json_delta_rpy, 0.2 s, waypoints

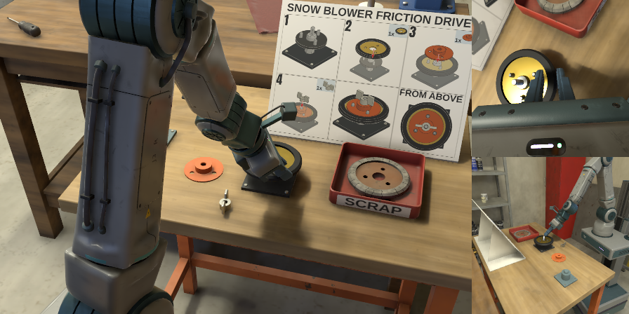R 529 -12 69, 55 -26 -79, -67 -70 -24, 20. Camera -225 -336 718, 69 39 -60, 48 -88 -2

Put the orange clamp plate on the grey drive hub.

{"arm": {"position": {"x": -0.5, "y": 11.2, "z": 31.9}, "rotation": {"roll": -0.9, "pitch": 0.4, "yaw": 0.5}}}
